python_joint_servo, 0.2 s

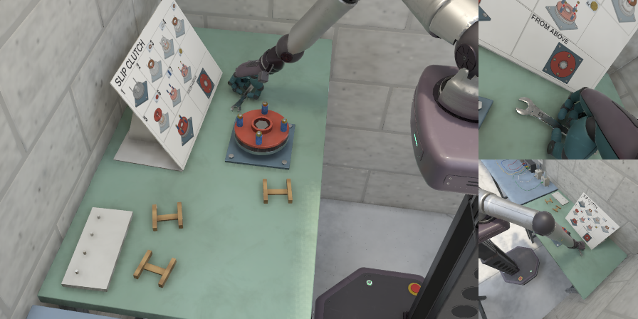R joints 58 88 21 66 -54 -8 10, 548 -388 859, 6 -2 -100, 95 -30 6, 7, tips 18 31 106, 18 63 108, 6 43 74, -10 40 66, -22 39 60. Torso joints 928. Base. Camera 360 815 1875, 12 -68 -73, -99 -17 0
arm.servo_j([1.014, 1.540, 0.369, 1.158, -0.937, -0.140, 0.169])
arm.gripper.move(0.007)
arm.move_thumb(0.018, 0.031, 0.106)
arm.move_index(0.018, 0.063, 0.108)
arm.move_middle(0.006, 0.043, 0.074)
arm.move_ring(-0.010, 0.040, 0.066)
arm.move_little(-0.022, 0.039, 0.060)
torso.move(0.928)
base.move(0.000, 0.000, 0.000)

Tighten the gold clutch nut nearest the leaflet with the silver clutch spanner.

arm.servo_j([1.011, 1.552, 0.367, 1.147, -0.938, -0.143, 0.167])
arm.move_thumb(0.018, 0.030, 0.107)
arm.move_middle(0.007, 0.043, 0.073)
arm.move_little(-0.021, 0.039, 0.060)
